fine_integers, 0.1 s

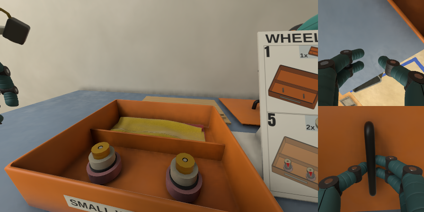R 348 -678 51, 1 0 -100, 76 -65 1, 6, tips 0 -11 144, 12 12 146, -12 11 146. L 477 96 141, 39 1 -92, -92 -1 -39, 23, tips 0 21 145, 12 -19 147, -12 -19 146. Base. Head -30 22. Camera 189 -47 216, 80 -46 -37, -50 -87 0
34800,-67809,5054,28498,13027,97,589,0,-1148,14390,1152,1162,14553,-1151,1139,14575,47671,9575,14088,-20094,19898,-3915,2258,0,2063,14517,1151,-1899,14654,-1151,-1910,14632,0,0,0,-5237,3831

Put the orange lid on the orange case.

34800,-67809,5554,28503,13022,93,0,0,1666,12622,1152,-1056,13437,-1152,-1233,13387,47661,9601,14083,-20096,19898,-3918,2220,0,2046,14515,1151,-1888,14659,-1151,-1879,14624,-4,-1,0,-5234,3849
